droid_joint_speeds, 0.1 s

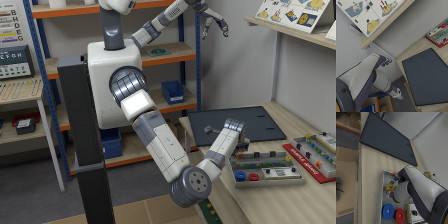R joints 24 45 -42 113 56 -61 -11, 467 -148 59, 1 -1 -100, 56 83 0, 9, tips 15 29 124, 15 62 125, 6 45 63, -10 43 56, -22 41 51. L joints 96 57 -58 103 75 -98 40, 551 297 464, 0 0 -100, -100 0 0, 96, tips 15 12 123, 21 -106 124, 4 -106 125, -13 -107 122, -28 -104 102. Torso joints 764. Base. Camera -9 -1138 814, 19 88 -44, 97 -23 -6

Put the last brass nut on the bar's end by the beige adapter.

[-0.02, -0.01, -0.02, -0.04, -0.02, 0.04, -0.03, 1.00, 0.000, 0.000, 0.000, 0.000, 0.000, 0.000, 0.000, 0.000, 0.000, 0.000, 0.000, 0.000, 0.000, 0.000, 0.000, 0.00, 0.00, 0.00, 0.00, 0.00, 0.00, 0.00, 0.00, 0.000, 0.000, 0.000, 0.000, 0.000, 0.000, 0.000, 0.000, 0.000, 0.000, 0.000, 0.000, 0.000, 0.000, 0.000, 0.000, 0.000, 0.000, 0.00]
